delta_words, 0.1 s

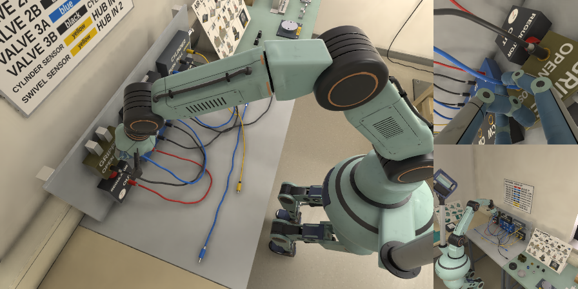R -230 584 327, -39 91 14, -86 -41 31, 16, tips 0 28 100, 10 -4 143, -9 -3 143. Base. Camera 787, 1 86 51, 100 -1 0

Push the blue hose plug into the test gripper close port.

R left 9 away 3 tipleft 1 open 1t500501501i492514502m508514502 B500500500
